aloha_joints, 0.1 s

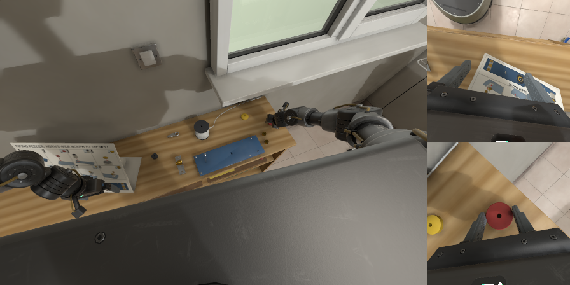R joints 41 44 -86 59 -15 -29 -66, 563 -495 30, 48 -23 -85, -44 -90 0, 55. L joints 63 66 -103 121 -61 -28 139, 316 401 180, 0 0 -100, 0 100 0, 110. Torso joints 915. Base. Camera 111 -15 850, 43 -10 -90, -24 -97 0
[1.100, 1.153, -1.805, 2.106, -1.061, -0.489, 2.418, 1.00, 0.717, 0.761, -1.504, 1.030, -0.264, -0.508, -1.151, 0.50, 0.915, 0.000, 0.000, 0.000]

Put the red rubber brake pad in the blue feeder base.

[1.099, 1.154, -1.805, 2.105, -1.059, -0.488, 2.416, 1.00, 0.708, 0.792, -1.505, 1.263, -0.294, -0.679, -1.121, 0.41, 0.915, 0.000, 0.000, 0.000]
